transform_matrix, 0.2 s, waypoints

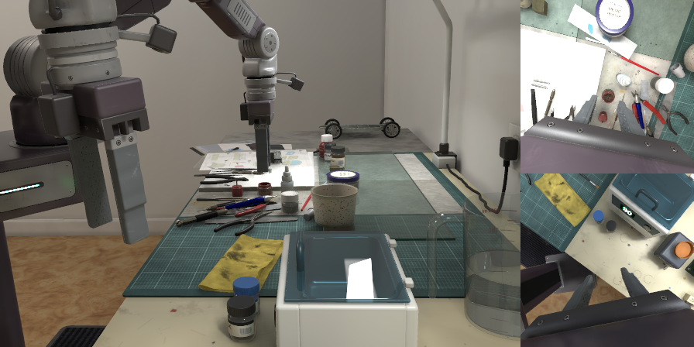R 400 112 170, -2 9 -100, 100 9 -1, 60. L 10 638 73, 0 0 -100, 70 -71 0, 45. Camera 891 -99 345, -75 62 -25, 64 76 -4
right matrix: -0.085 0.996 -0.016 0.400 0.992 0.086 0.087 0.112 0.088 -0.008 -0.996 0.170; gripper: 0.060
left matrix: 0.709 0.705 0.001 0.010 0.705 -0.709 0.002 0.638 0.002 -0.001 -1.000 0.073; gripper: 0.045

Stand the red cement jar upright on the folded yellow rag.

right matrix: -0.085 0.996 -0.015 0.400 0.993 0.086 0.086 0.112 0.087 -0.008 -0.996 0.170
left matrix: 0.709 0.705 0.002 0.011 0.705 -0.709 0.001 0.637 0.002 0.001 -1.000 0.052
